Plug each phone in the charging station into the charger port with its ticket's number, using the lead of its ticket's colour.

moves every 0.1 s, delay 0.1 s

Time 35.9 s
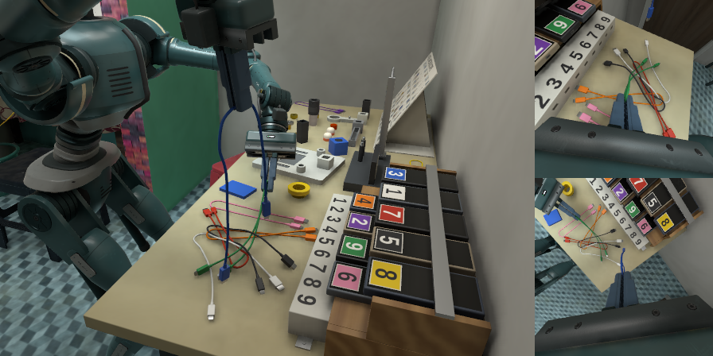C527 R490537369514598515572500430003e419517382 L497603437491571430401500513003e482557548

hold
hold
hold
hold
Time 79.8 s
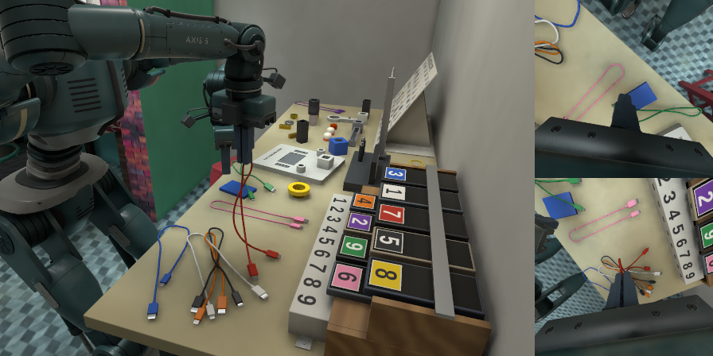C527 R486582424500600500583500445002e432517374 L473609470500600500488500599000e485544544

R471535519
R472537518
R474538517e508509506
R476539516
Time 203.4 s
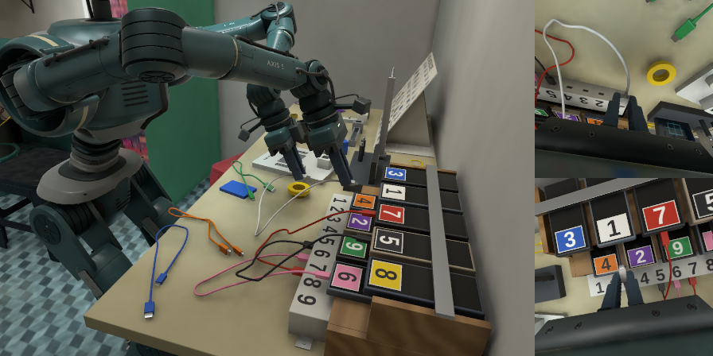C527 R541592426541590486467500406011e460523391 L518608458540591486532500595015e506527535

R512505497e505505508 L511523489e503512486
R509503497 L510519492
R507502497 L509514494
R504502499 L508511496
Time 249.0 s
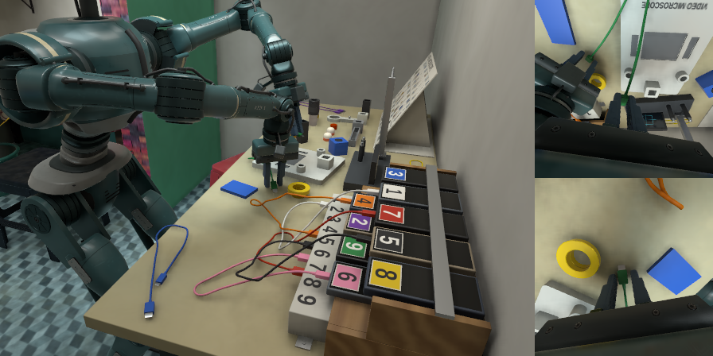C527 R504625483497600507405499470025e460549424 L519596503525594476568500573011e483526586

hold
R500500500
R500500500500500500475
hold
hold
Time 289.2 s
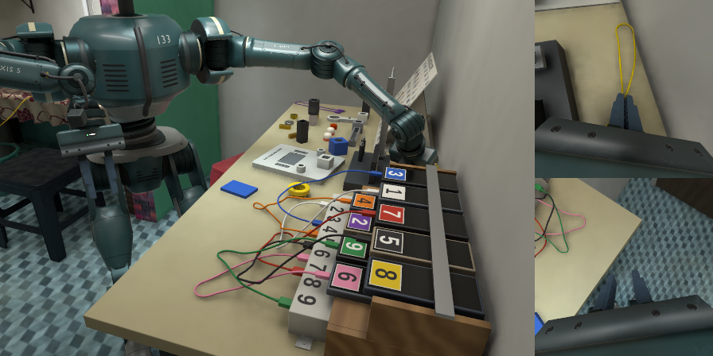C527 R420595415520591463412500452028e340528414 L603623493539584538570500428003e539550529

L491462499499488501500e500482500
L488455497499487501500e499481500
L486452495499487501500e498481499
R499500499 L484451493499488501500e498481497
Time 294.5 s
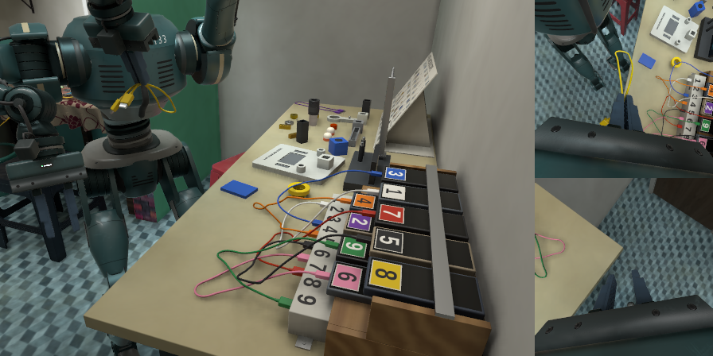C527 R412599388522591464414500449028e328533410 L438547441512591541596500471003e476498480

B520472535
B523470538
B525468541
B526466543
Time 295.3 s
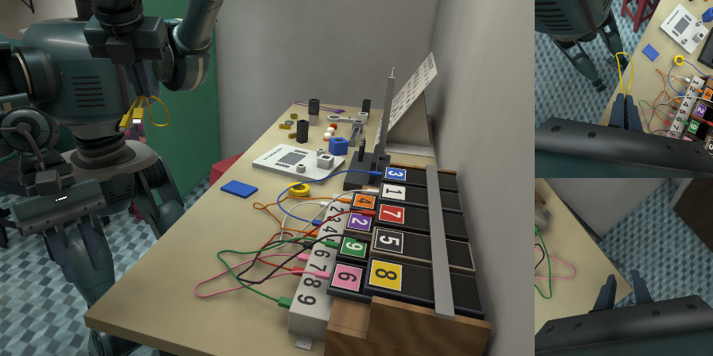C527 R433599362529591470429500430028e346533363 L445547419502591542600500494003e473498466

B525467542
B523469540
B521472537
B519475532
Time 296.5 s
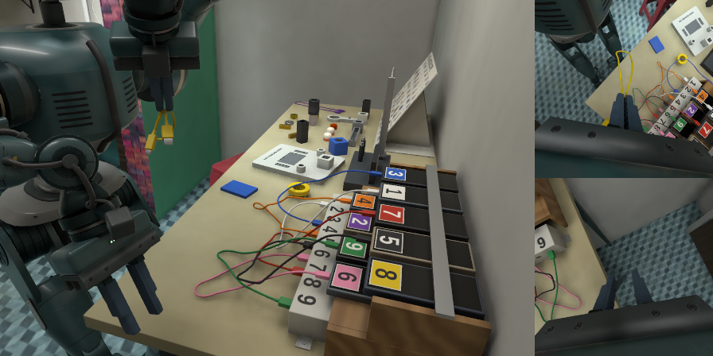C527 R460599341536591478448500415028e374533322 L458547400492591542598500518003e474498452

hold
hold
hold
hold
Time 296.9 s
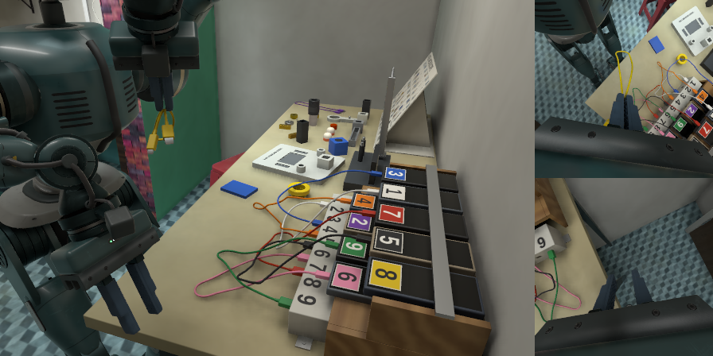C527 R460599341536591478447500415028e374533322 L458547400492591542598500518003e474498452

hold
R500500499 L498513501500501500500
R499500497 L495528502501502500500
R499500496 L493541502501503500500e507511495
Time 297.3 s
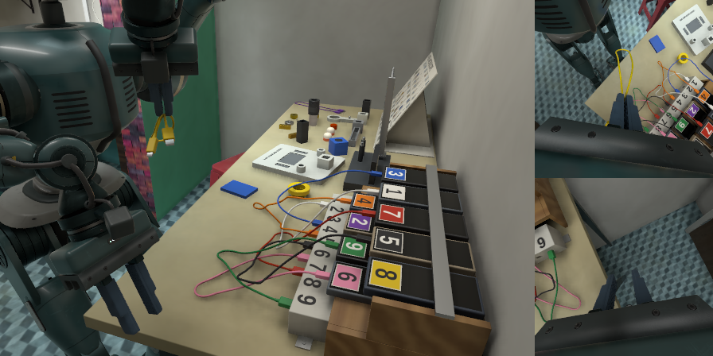C527 R460599341536591478447500415028e374533322 L457549400492591542598500517003e474499452

R499500496 L492549502501504500500e506513493
R498500496 L492553502501505500500e506516491
R498500496 L492553502501504500500e505519489
R499500496 L492554502500504500500e504521487
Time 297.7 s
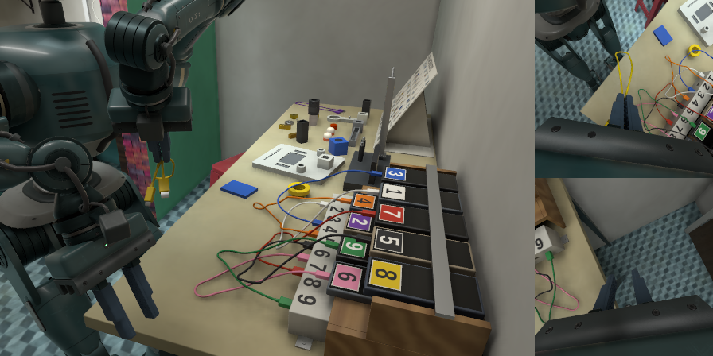C527 R459599339536591478448500415028e373534322 L454572402495590544599500511003e477505449

R499500497 L494554502500504500500
R499500497 L495554502501504500500e508533486
L495554500e507536486
R500500499 L496554498500501500500e506541486
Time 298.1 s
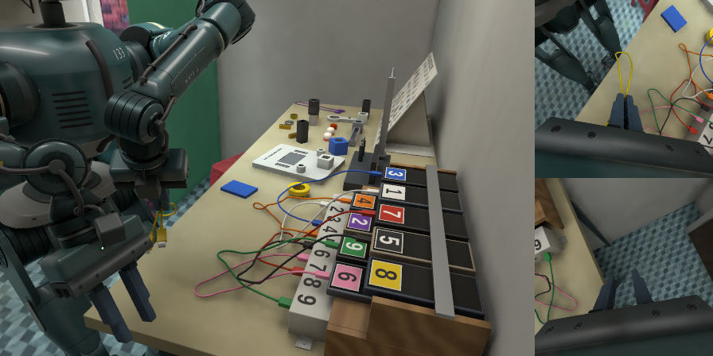C527 R458599338536591478447500415028e371534322 L451596403498589546600500505003e480516443

L497553497e505543488
L499548496e504543491
L500540494e501538493
L500529493e499530495
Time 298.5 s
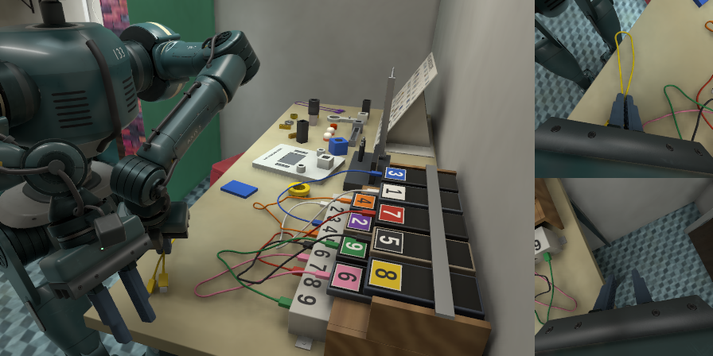C527 R458599338536591478447500415028e371534322 L450618401498589546600500504003e482535438

L501521494e500525498
L501514496e500518499
L500509497500500500529
L500504498
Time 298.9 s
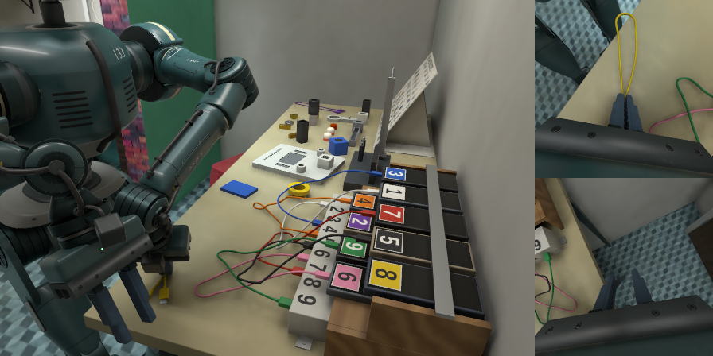C527 R458599338536591478447500415028e371534322 L450625399498589545600500504003e482546436

L500501499
hold
hold
hold
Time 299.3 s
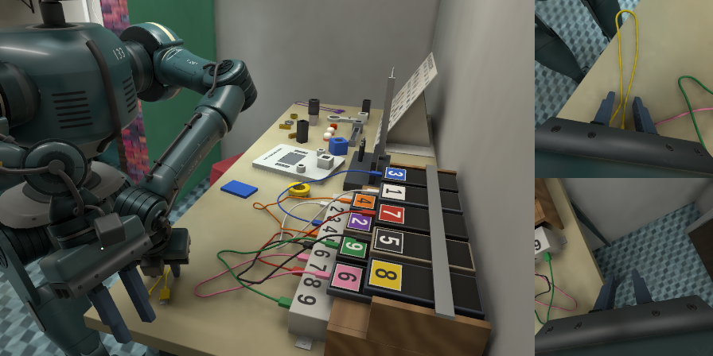C527 R458599338536591478447500415028e371534322 L450626398498589545600500504032e481547436

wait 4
R500500500500500500490 L500495501500500500492
R500501502500502500500 L501490501
R498502507500506500500 L504485502497501499500
R496504512500511500500 L507483504494503499500
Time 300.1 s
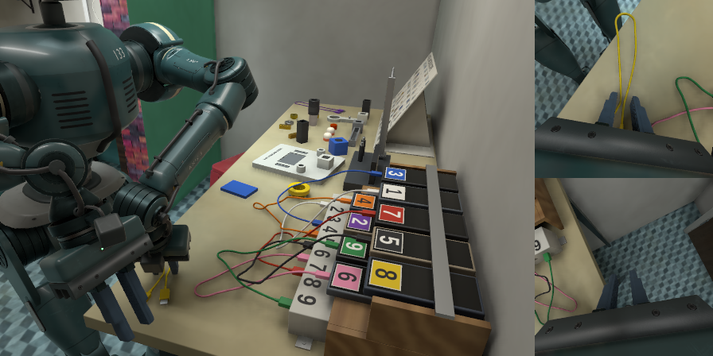C527 R458599338535591478446500416018e372534322 L451624398498589545600500504024e482546436

R494506517500515500500 L510485503490505500500
R493508519500517500500 L511490501487507500500
R492508520500518500500 L512493500485507501500
R491509521500519500500 L513494499484508501500e519485525
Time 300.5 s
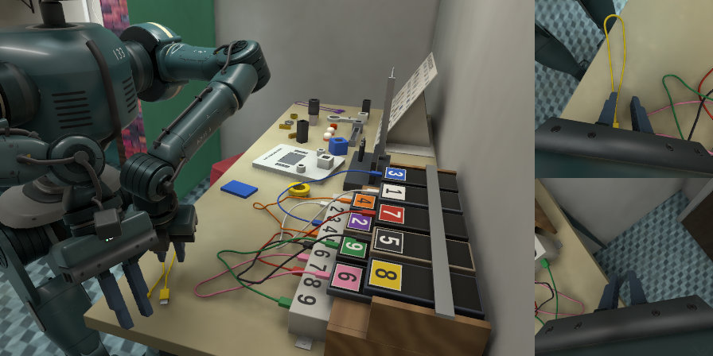C527 R456602345530591471430500428018e378534322 L454618400501595532600500497024e488539443

R491509522500519500500 L514496498484508501500e518488526
R490508522500518500500e528498506 L514497497484507502500e517493526
R489508522500519500500 L514498496484507503500
R489507522500519500500 L514498495485508503500
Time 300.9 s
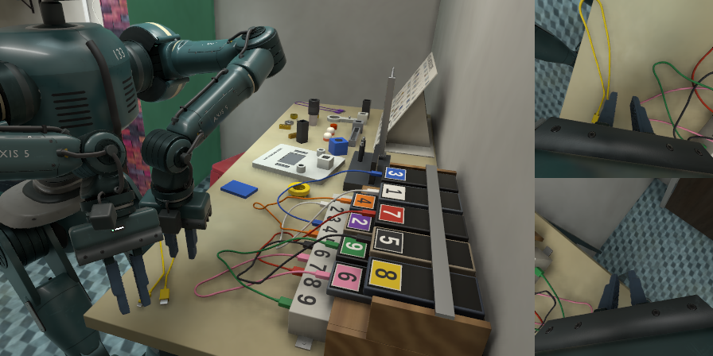C527 R453605353522591464415500448018e390534324 L459617399502599511599500487024e496534454

R488508523500518500500 L514498494485508503500
R487507524500518500500 L514498494485507503500
R488507525501519500500 L513498493485507503500
R490507525501519500500e528506513 L512498492485507504500
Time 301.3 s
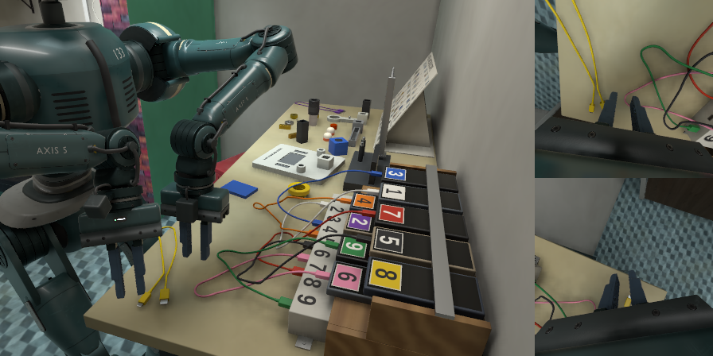C527 R447609364510591459403500476018e402536328 L466616396496599485597500474024e503535467

R492509526500519500500 L512498492486507505500
R496511527500518500500 L511498493487506504500
R503514526500516500500 L508499495490504503500
R508516523500513500500 L505500497494503502500
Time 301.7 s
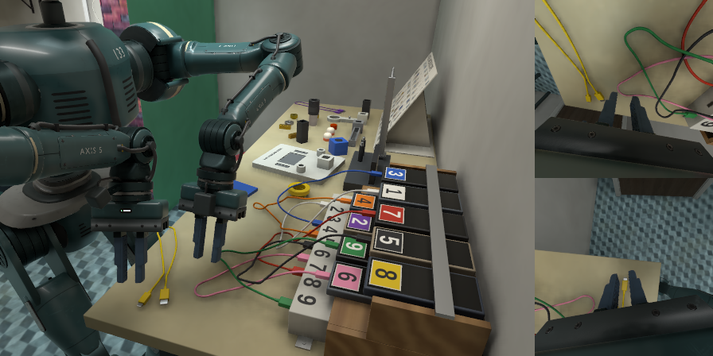C527 R444612375498591458400500504018e415540334 L471615393487593465593500464024e507540478

R508515515500507500500 L502500499
R505512507
R502507502
hold
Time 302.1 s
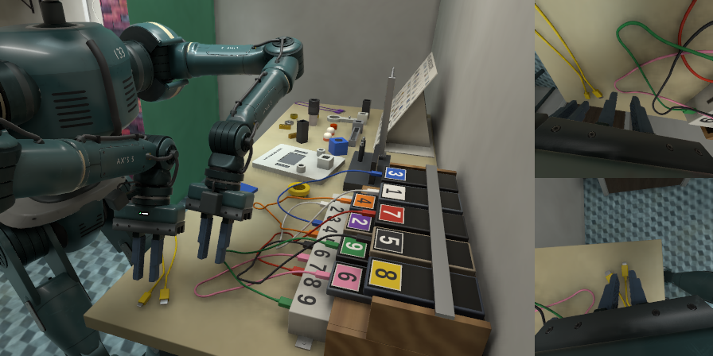C527 R447619382493590458401500517018e423546340 L472615392484591461592500462024e508542481

hold
hold
R498504496502498500500
R496508493504497500500
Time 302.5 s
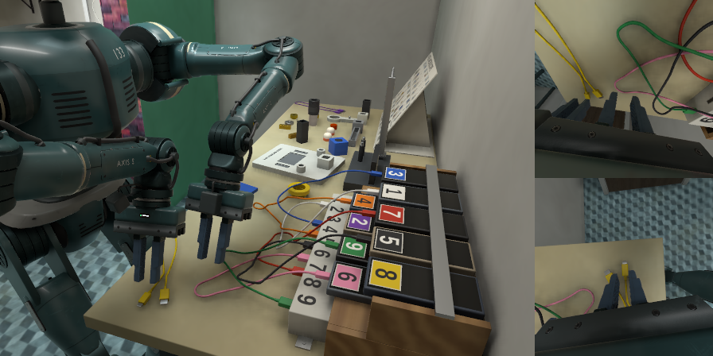C527 R447619382493591459401500516018e423546340 L472615392484591461592500462024e508542481

R497510495503498500500
R499510498501499499500
R500509500
R500506500
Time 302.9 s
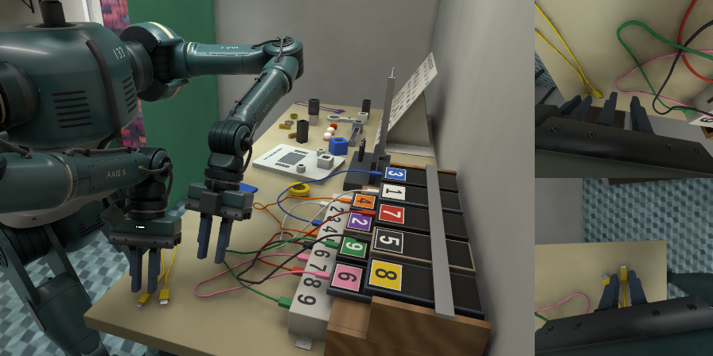C527 R446623380495592462401500513018e420548337 L472615392484591461592500462024e508542480

R498503500
R497502500e500499500
R498504500e501500501
R499507500e502502502
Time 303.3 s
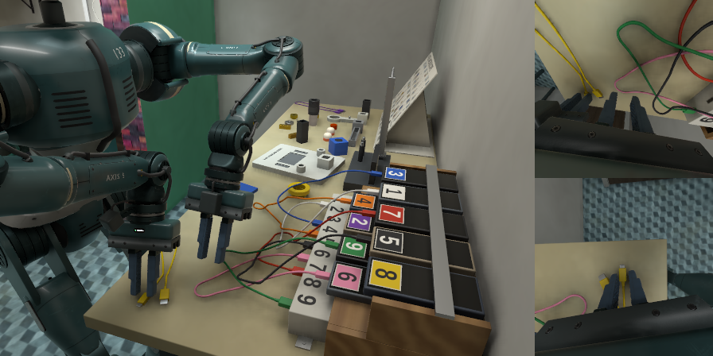C527 R445625380495592462401501513018e420549337 L472615392484591461592500462024e508542480

hold
R498506500501500501482
hold
hold
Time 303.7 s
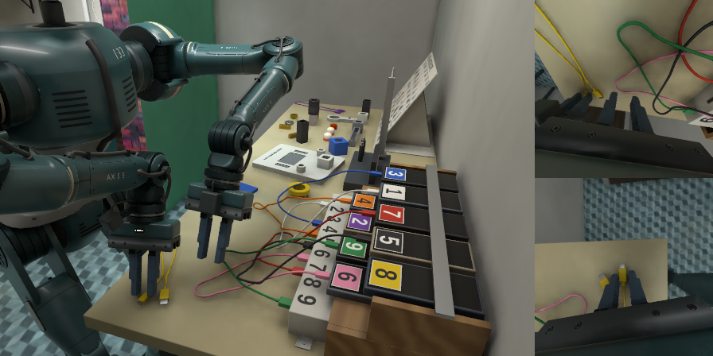C527 R445625381496592462401502513014e420549338 L472615392484591461592500462024e508542480

hold
R499507498
hold
R499507498500500501500
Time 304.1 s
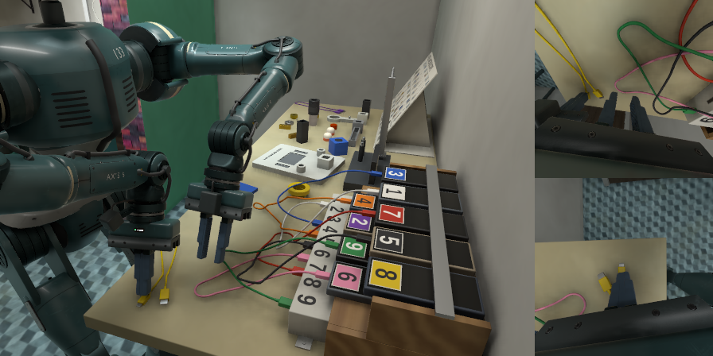C527 R445625381496592462401501513000e420549338 L472615392484591461592500462024e508542480

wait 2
R500500499
R500493500
R500489500
R500489500500500500522
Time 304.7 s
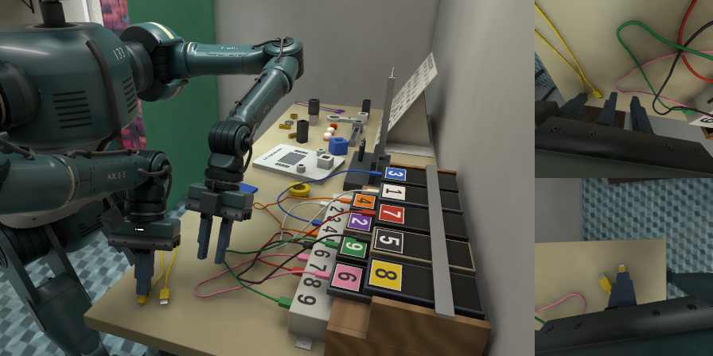C527 R445624381495592462401500513000e420548338 L472615392484591461592500462024e508542480

R500492500
R500494500
hold
hold
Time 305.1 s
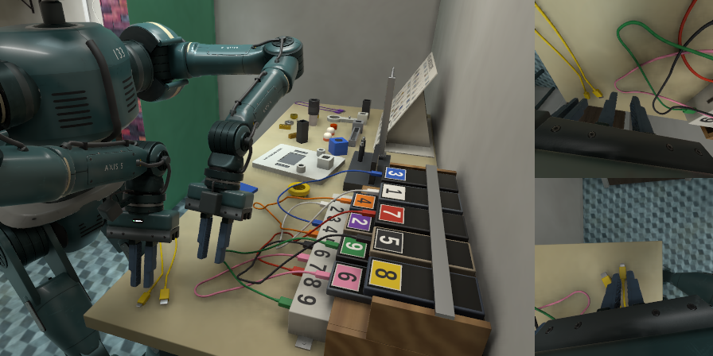C527 R445620381495592462401500513017e420546337 L472615392484591461592500462024e508542480

hold
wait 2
R500502499500503500500
R501505498499507500500
R501509498499510500500e501515502
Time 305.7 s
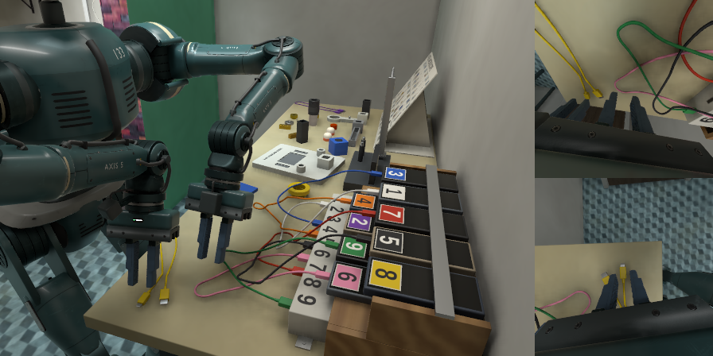C527 R445620381495592462401500514022e419546337 L472615392484591461592500462024e508542480

R500511499499511500500e492540497
R500511498499507500500e490538496
R500510498500503500500e495520500
R501506500
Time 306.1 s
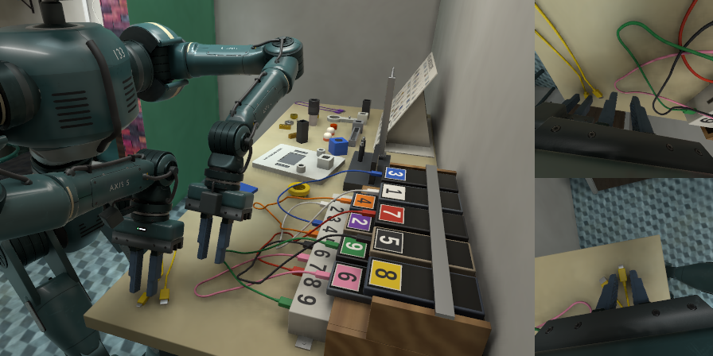C527 R445625380489592462404500528022e417558337 L472615392484591461592500462024e508542480

R500505501
hold
R500501500
R500501500500500500478
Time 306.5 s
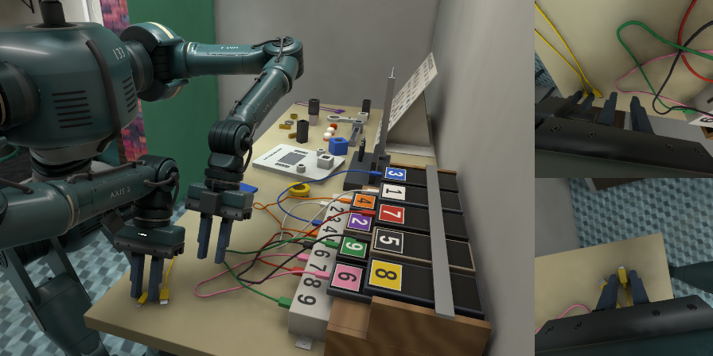C527 R445627380489592462404500529022e417560337 L472615392484591461592500462024e508542480

hold
hold
hold
hold
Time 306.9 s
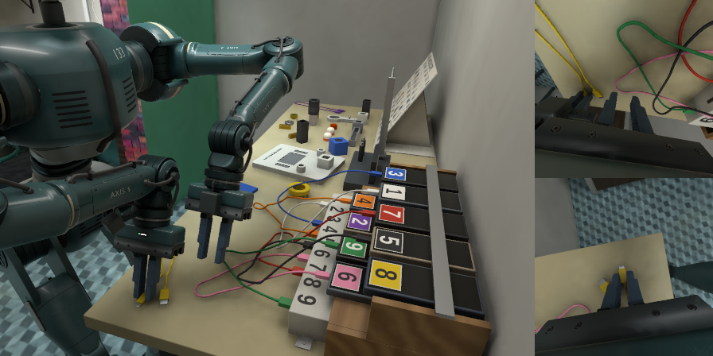C527 R445627380489592462404500529011e417560337 L472615392484591461592500462024e508542480

hold
R499495500 L503500497
R498489499500499500500 L504500495500499500500
R496484496500496500500 L503500494
R493482494499492500500 L500501494500499500500
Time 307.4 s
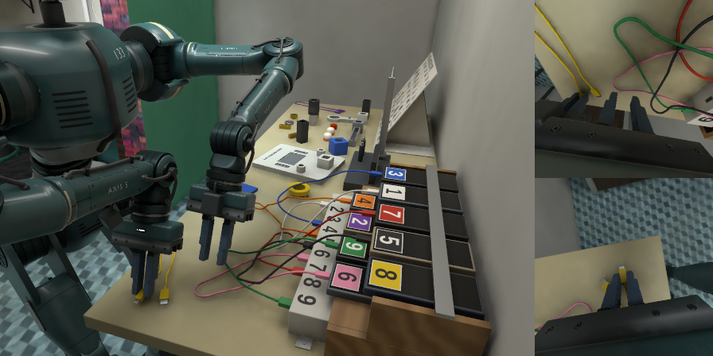C527 R445624380489592462404500528011e417559336 L473615391484591461593500462024e508542480

R493485491499486500500 L494501495501497500500e497497489
R495490488499483500500 L487501496501495500500e496493487
R497493487500482501500 L481501497501494500500e496494487
R498494487500481501500 L480502498501492500500
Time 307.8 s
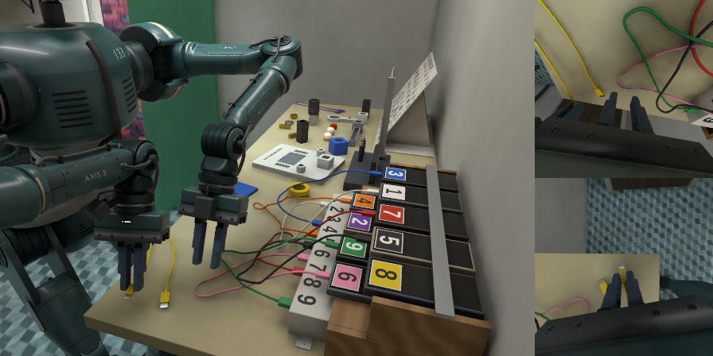C527 R442618376498592460400500506011e412554333 L470615389487591461595500468024e507541476

R500493486499481500500 L481502498501491500500
R501494486499482500500 L483502498501491500500
R502493486500482500500 L486502499501490500500
R503493487500481500500e478488491 L488502498500490500500
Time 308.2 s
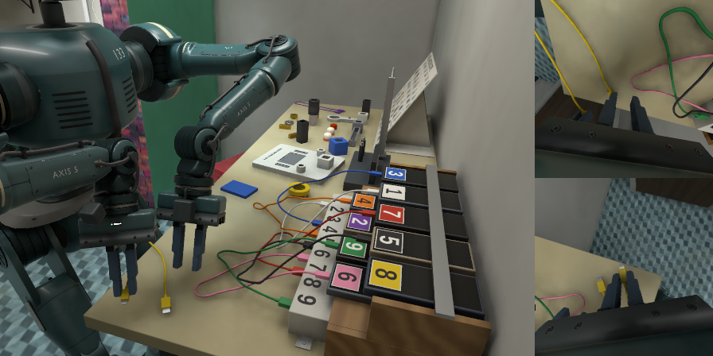C527 R442615370509591460402500478011e404550328 L462616388492592461598500481024e505540470

R504493488499481499500e478488492 L488502498500491500500
R505493488499482499500e478489493 L489501498501491500500
R504493488500482500500 L490502497501491500500
R505493488500481500500 L490502497501491500500
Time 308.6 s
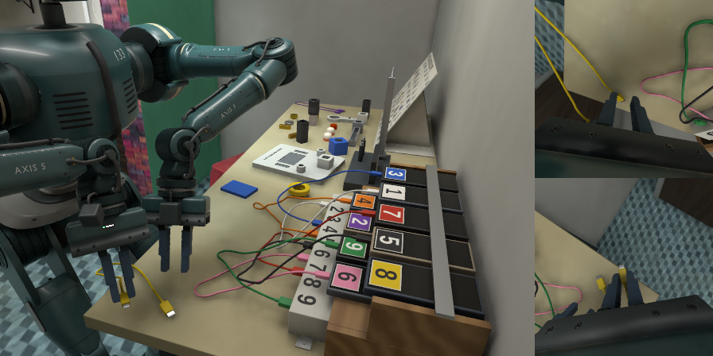C527 R444612364520591464413500451011e394545324 L457616387498592461600500495024e503541465

R505494488499481500500 L490504496501493500500
R505494489499482500500 L490504495500495500500
R506494490500482500500 L491504495
R506494490500483500500 L494504496500499500500
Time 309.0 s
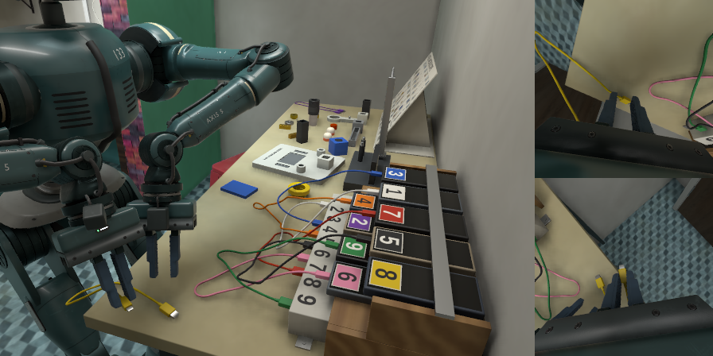C527 R446609359530591470429500429011e382542322 L453618385502592462600500505024e500542459

R504495491500486500500 L497504498
R503497494500490499500 L498503500
R502498497500494499500 L499502500
L500501500
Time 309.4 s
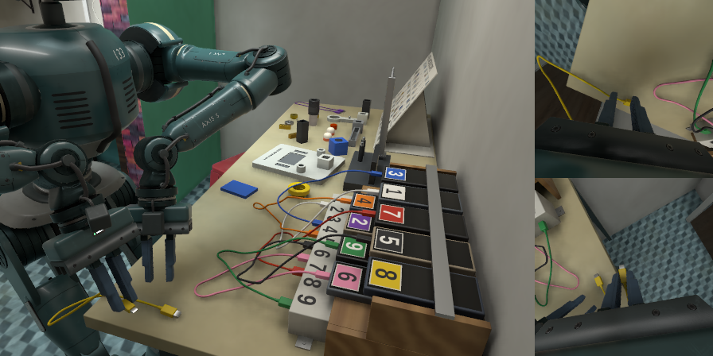C527 R448607356535591477444501417011e374542321 L451620384502592462600500505024e499544457

hold
hold
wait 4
R500501498 L501499499500495500500
R500501495 L501498497500490500500
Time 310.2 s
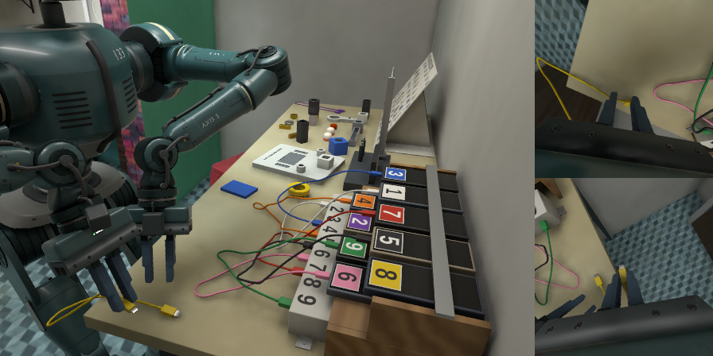C527 R448607356536591477445501417011e373542321 L451620384502592462600500505024e499544457

R500500494500501501500 L501498496499487500500e495499492
R499500493 L501499495499485500500e494500491
R500500492500501500500e496498500 L502499494500483500500e492500490
R500500491500502500500 L501498494500483500500
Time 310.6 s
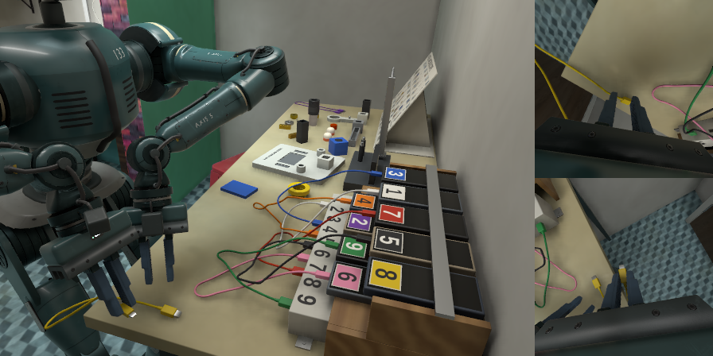C527 R448607354535591477444500417011e371542321 L452619383509592462597500523024e497544454

R500499491 L501497494499483500500
R499501490500502500500 L501499495499483500500
R500500489 L502499495500483500500
R500499489500502500500 L501499495500483500500
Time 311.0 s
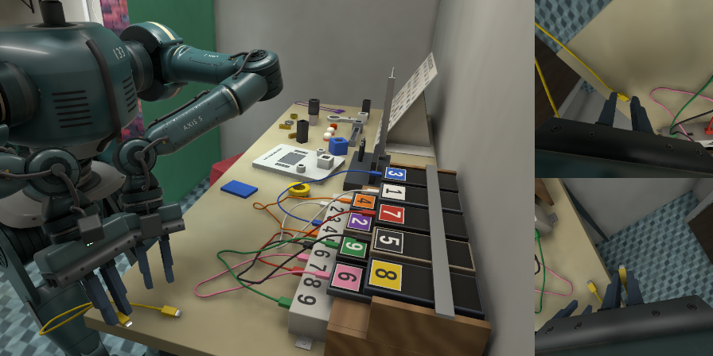C527 R447607350534591476442500418011e369542321 L453618380519592465588500548024e494545449

R500499490 L501499495499483500500
R500500491499501500500 L501499495499483500500
R500500491499502500500 L502499495500483499500
R500500491 L501500495500483499500e489500488
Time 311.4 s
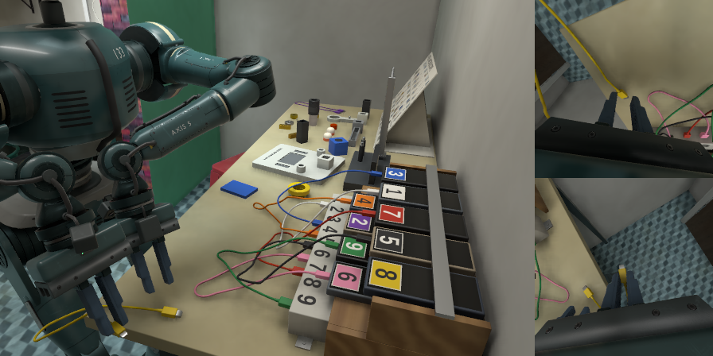C527 R448607345534591475440500420011e367542321 L453618378528591470573500569024e491547445

R500500493 L500500495500484500500
R500500494500501500500 L501500495500484500500
R500500494 L501502496500484500500
R500500495 L501503496500486499500
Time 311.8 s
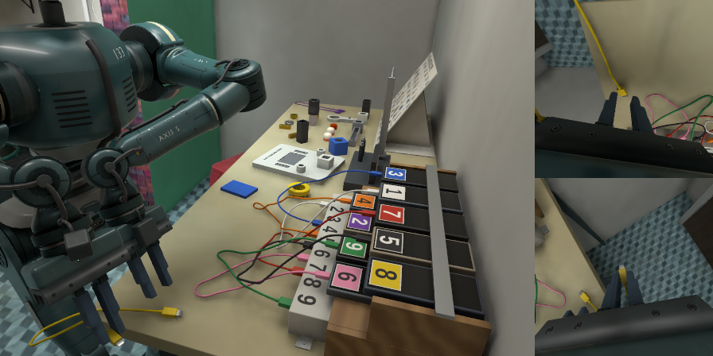C527 R447607342533591474439500421011e365542321 L454618376534591477556500583024e486548440

R500500496500501499500 L501504496500492499500
R500500497 L500506497
R500500498 L500505499
hold
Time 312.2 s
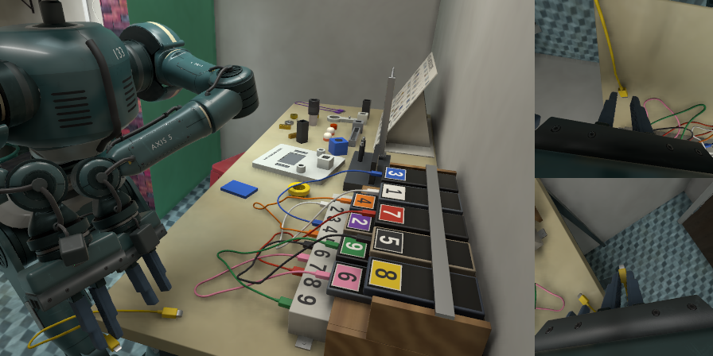C527 R447607340533590474438500422011e364542322 L454619374538591483541499591024e483550437

hold
hold
L502500499500496502507
L504501498501492504500
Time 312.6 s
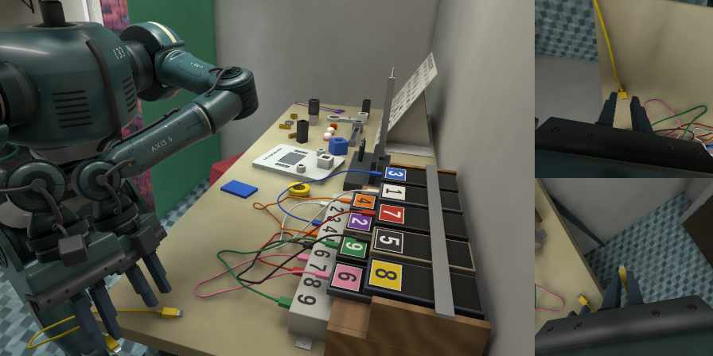C527 R447607340533590474438500422011e364542322 L454620374538591483541500591026e482551437

L506503498501488505500
L506504498502486506500
L506506498502486506500e498507499
L505509497501487506500e498506499
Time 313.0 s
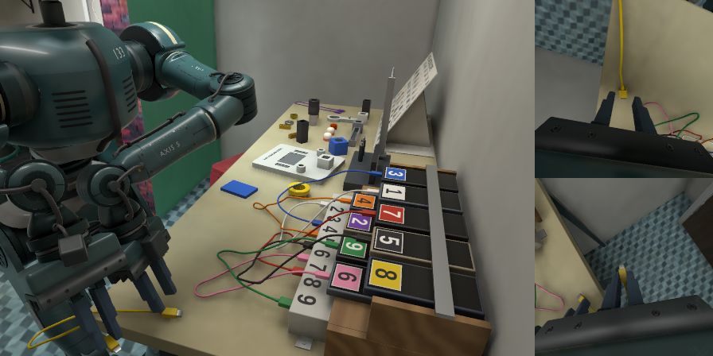C527 R447607340533590474438500422011e364542322 L456621373533594492523500597031e482553437

L503511498501492503500
L501511499
L500509499500500500500
L500506500
